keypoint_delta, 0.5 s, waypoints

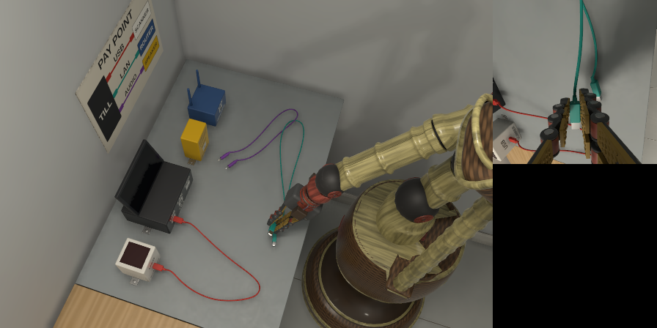R 76 1316 501, -47 88 -7, 82 41 -39, 14. Camera 1408, -1 88 47, 100 1 0

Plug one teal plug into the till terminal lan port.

R435475520476480516447471497
